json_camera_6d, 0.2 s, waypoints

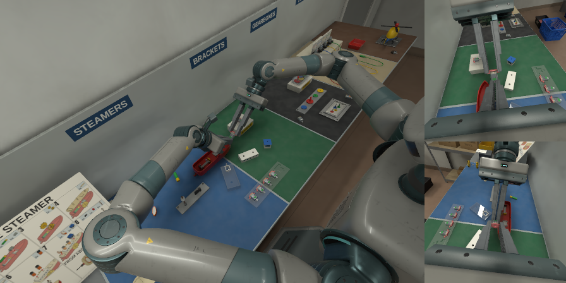R 93 -45 869, -41 88 25, -71 -48 51, 23. L 68 -4 874, 56 4 83, 71 48 -51, 5. Base. Camera 786, -11 -64 -76
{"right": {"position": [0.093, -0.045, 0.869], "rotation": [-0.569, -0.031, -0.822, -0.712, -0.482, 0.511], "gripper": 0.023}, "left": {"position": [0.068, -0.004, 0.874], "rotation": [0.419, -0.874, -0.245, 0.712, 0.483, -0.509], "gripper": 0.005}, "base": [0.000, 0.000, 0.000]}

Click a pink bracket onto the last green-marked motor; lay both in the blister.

{"right": {"position": [0.092, -0.040, 0.872], "rotation": [-0.568, -0.033, -0.822, -0.712, -0.481, 0.511], "gripper": 0.000}, "left": {"position": [0.070, -0.007, 0.873], "rotation": [0.418, -0.874, -0.246, 0.712, 0.484, -0.509], "gripper": 0.000}, "base": [0.000, 0.000, 0.000]}
